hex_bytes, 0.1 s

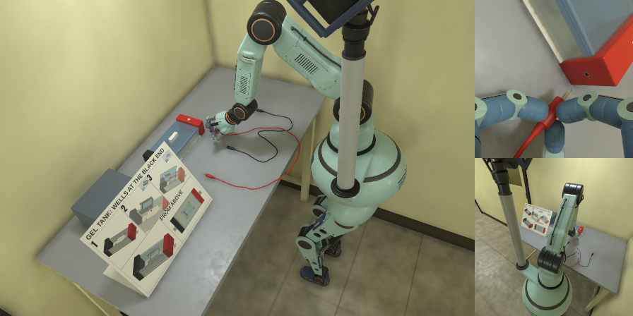R -199 1040 1106, -59 74 33, 9 -34 94, 10, tips 0 -14 132, 10 6 131, -11 7 132. Base. Camera 1078, -7 74 67, 100 9 0

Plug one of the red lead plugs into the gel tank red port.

83A8298397FB7E9812FFF800800800800800800800800800800800800
